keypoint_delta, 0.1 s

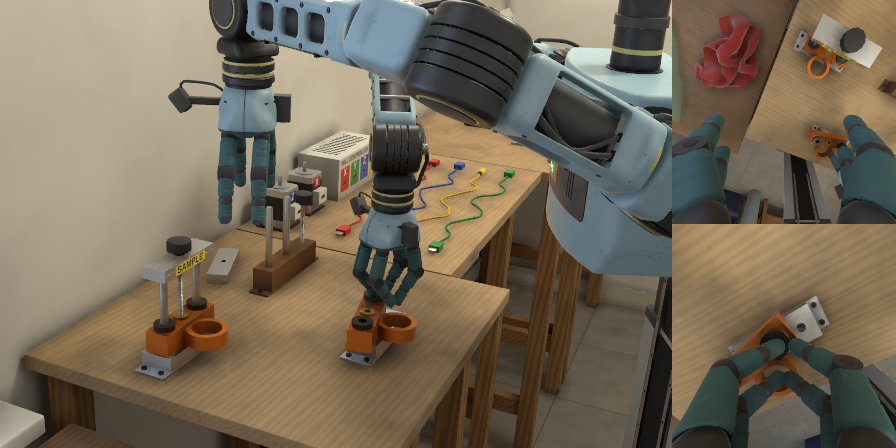R 95 549 1159, 0 100 0, 82 0 57, 2, tips 19 -7 129, 19 12 131, -19 6 129, -19 -6 130. L -92 345 992, 0 100 0, 3 0 100, 112, tips 19 66 131, 19 -66 131, -19 -66 131, -19 66 131. Base. Camera 1477, 1 36 93, 100 -4 0

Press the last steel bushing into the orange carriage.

R499500500498501497505501502t500497501i500499500m500501500r500499500 L500501500499499500500499500 B500500500
